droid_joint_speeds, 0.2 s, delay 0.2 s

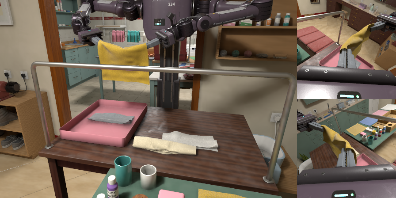R joints 41 102 -60 120 -8 35 81, 466 -251 416, 46 81 -37, 82 -54 -16, 2. L joints 85 57 -101 129 -9 -13 93, 466 -32 413, 45 -81 -37, -82 -54 17, 2. Torso joints 890. Base. Camera 1380 200 510, -91 -22 -35, -24 97 0

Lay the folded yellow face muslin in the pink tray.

[-0.19, 0.01, -0.17, -0.31, -0.08, 0.47, -0.11, 1.00, -0.30, -0.35, -0.05, -0.15, 0.06, -0.04, 0.12, 1.00, 0.000, 0.000, 0.000, 0.00]
